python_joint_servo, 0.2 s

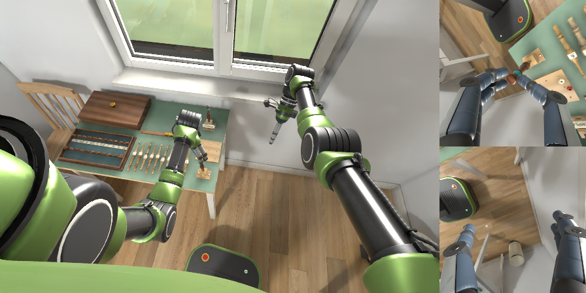R joints -13 55 26 14 -113 23, 681 -56 287, 9 1 -100, 99 -14 9, 126, tips 0 -75 146, 12 74 147, -12 74 147. L joints 5 7 90 -11 -86 -131, 491 232 186, -25 -35 -90, 53 73 -43, 16, tips 0 17 145, 12 -16 147, -12 -16 146. Torso joints 825. Camera 100 21 1034, 48 15 -86, 29 -96 0
right.servo_j([-0.230, 0.966, 0.459, 0.251, -1.980, 0.399])
right.gripper.move(0.126)
right.move_thumb(0.000, -0.075, 0.146)
right.move_index(0.012, 0.074, 0.147)
right.move_middle(-0.012, 0.074, 0.147)
left.servo_j([0.088, 0.118, 1.565, -0.187, -1.509, -2.290])
left.gripper.move(0.016)
left.move_thumb(0.000, 0.017, 0.145)
left.move_index(0.012, -0.016, 0.147)
left.move_middle(-0.012, -0.016, 0.146)
torso.move(0.825)

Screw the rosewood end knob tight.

right.servo_j([-0.230, 0.966, 0.461, 0.251, -1.981, 0.399])
left.servo_j([0.104, 0.062, 1.633, -0.260, -1.668, -1.675])
left.gripper.move(0.017)
left.move_thumb(0.000, 0.018, 0.145)
left.move_index(0.012, -0.015, 0.147)
